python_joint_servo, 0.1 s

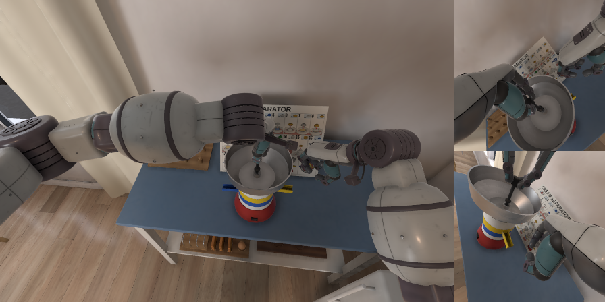R joints 7 44 24 115 66 -85 -25, 515 -497 217, 0 0 -100, 87 49 -1, 4, tips 24 41 133, 27 76 135, 9 54 92. L joints 89 0 -84 101 42 -90 72, 549 -322 311, 0 3 -100, -91 41 2, 11, tips 22 -40 153, 34 -70 154, 9 -73 154. Torso joints 540. Base. Camera 147 -222 810, 65 -1 -76, -8 -99 -6
right.servo_j([0.121, 0.763, 0.424, 2.002, 1.151, -1.477, -0.438])
right.gripper.move(0.004)
right.move_thumb(0.024, 0.041, 0.133)
right.move_index(0.027, 0.076, 0.135)
right.move_middle(0.009, 0.054, 0.092)
left.servo_j([1.554, -0.001, -1.467, 1.770, 0.731, -1.565, 1.258])
left.gripper.move(0.011)
left.move_thumb(0.022, -0.040, 0.153)
left.move_index(0.034, -0.070, 0.154)
left.move_middle(0.009, -0.073, 0.154)
torso.move(0.540)
base.move(0.000, 0.000, 0.000)

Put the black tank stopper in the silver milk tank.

right.gripper.move(0.003)
right.move_thumb(0.024, 0.042, 0.133)
left.servo_j([1.547, 0.000, -1.472, 1.768, 0.724, -1.560, 1.259])
left.gripper.move(0.000)
left.move_thumb(0.023, -0.051, 0.150)
left.move_index(0.033, -0.066, 0.152)
left.move_middle(0.009, -0.068, 0.152)
